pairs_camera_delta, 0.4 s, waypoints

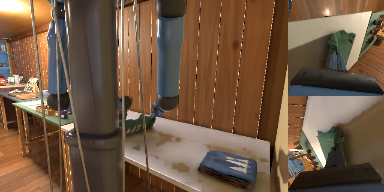R 62 152 1184, -36 63 69, 39 77 -51, 3. L -184 177 1033, -36 63 68, -40 -77 50, 3. Base. Camera 482, 0 -98 -17

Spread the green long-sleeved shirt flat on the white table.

R: position x=-34 y=-5 z=+26 rotation rx=-0.1 ry=-3.3 rz=-0.5 grip=-2 | L: position x=-25 y=-3 z=+12 rotation rx=-0.1 ry=-3.3 rz=-0.6 grip=-2 | base forward=-16 left=-5 turn_left=-3.0
